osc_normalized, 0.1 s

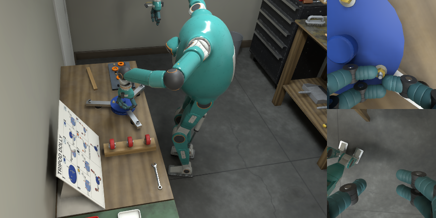R 307 -310 210, 0 0 -100, 47 -88 0, 40, tips 0 -29 145, 12 28 146, -12 28 146. L 357 416 37, 0 -1 -100, -96 29 0, 0, tips 0 9 130, 12 -13 131, -12 -2 128. Base. Camera 46 1694 1187, 6 -75 -66, -99 -13 5

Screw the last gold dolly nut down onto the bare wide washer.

[0.000, 0.000, 0.000, 0.000, 0.000, 0.000, 0.38, 0.000, 0.000, 0.000, 0.000, 0.000, 0.000, 0.000, 0.000, 0.000, 0.003, -0.009, 0.001, -0.017, 0.003, 0.020, 1.00, 0.000, 0.011, 0.014, 0.000, -0.013, 0.004, 0.000, 0.000, 0.000, 0.000, 0.000, 0.000]
